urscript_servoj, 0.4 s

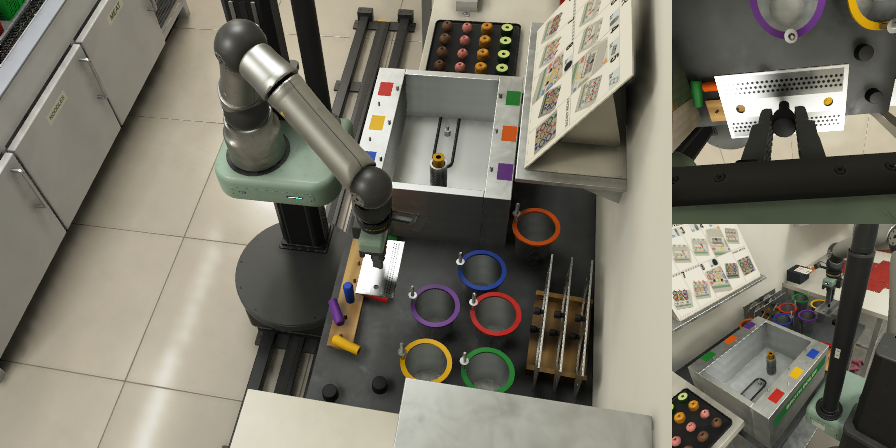R joints -30 26 23 96 -11 60 -33, 392 384 250, 0 1 -100, 100 -1 0, 21. Torso joints 464. Base. Camera 1207 606 1501, -56 -21 -80, -21 97 -11
servoj([-0.5207, 0.4516, 0.4048, 1.6828, -0.1963, 1.0425, -0.5744])
rq_move(207)
set_torso([0.464])
set_base([0.000, 0.000, 0.0000])

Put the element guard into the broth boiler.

servoj([-0.6157, 0.2766, 0.4720, 1.8454, -0.1398, 1.0505, -0.4201])
rq_move(230)
set_base([0.000, 0.000, 0.0001])
